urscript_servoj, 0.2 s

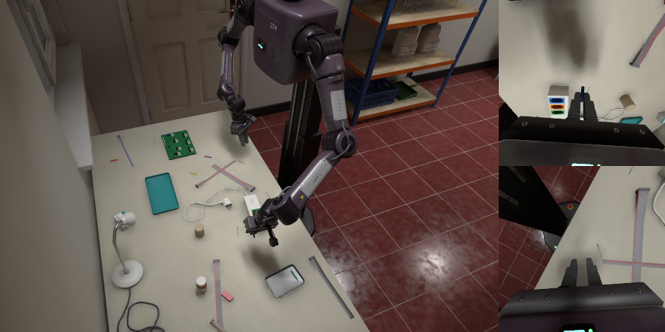R joints -3 46 -61 108 -41 -45 -10, 157 -102 90, -11 23 -97, 90 44 0, 17. L joints 3 40 -3 64 -73 -25 -41, 390 374 102, 5 -35 -93, 97 -20 13, 5. Torso joints 945. Base. Camera 815 998 1178, -38 -61 -70, -86 50 4
servoj([-0.0441, 0.8069, -1.0708, 1.8807, -0.7242, -0.7779, -0.1768]) # right
rq_move(216) # right
servoj([0.0550, 0.6951, -0.0580, 1.1227, -1.2746, -0.4331, -0.7174]) # left
rq_move(243) # left
set_torso([0.945])
set_base([0.000, 0.000, 0.0000])

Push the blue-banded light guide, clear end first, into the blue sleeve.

servoj([-0.0453, 0.8098, -1.0711, 1.8817, -0.7210, -0.7755, -0.1790]) # right
servoj([0.0523, 0.6949, -0.0575, 1.1287, -1.2744, -0.4354, -0.7137]) # left
rq_move(254) # left
set_base([0.003, 0.011, 0.0964])
